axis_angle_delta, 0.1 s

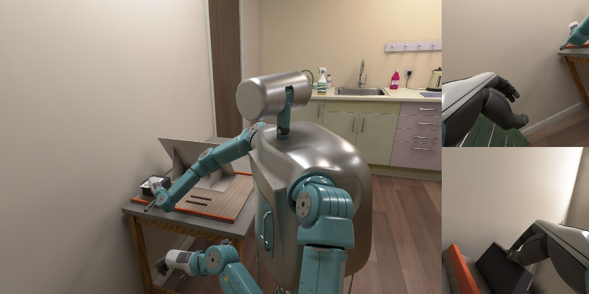R 566 -563 93, 27 -80 -53, 17 -50 85, 0, tips 15 42 124, 16 53 125, 6 44 67. L 435 71 128, 27 -31 -91, -86 35 -37, 40, tips 15 -19 124, 21 -74 125, 4 -74 125. Base. Camera 349 703 771, -12 -92 -37, -99 15 -6

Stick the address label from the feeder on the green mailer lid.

right position: 0.2 0.6 1.4; rotation: 0.88 -0.47 -0.06 0.1; thumb: 0.1 1.0 -0.4; index: 0.2 -1.3 -0.5; middle: 0.0 0.0 -0.3
left position: 0.0 0.0 0.0; gripper: 4.1; thumb: 0.0 0.0 0.0; index: 0.0 0.0 0.0; middle: 0.0 0.0 0.0
base: 0.0 0.0 0.0
